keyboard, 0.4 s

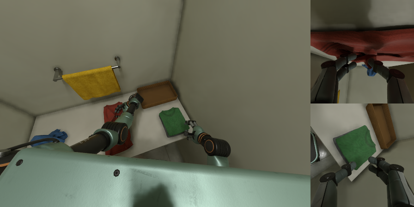R 197 618 221, -20 76 61, 15 -60 79, 28, tips 0 -23 145, 12 22 146, -12 22 146. L -306 746 383, -76 62 -18, 23 0 -97, 26, tips 0 22 145, 12 -21 146, -12 -21 146. Base. Head 5 57. Camera 790, 0 84 54, 100 0 0

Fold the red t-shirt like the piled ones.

L> d2 r1 w1 x1
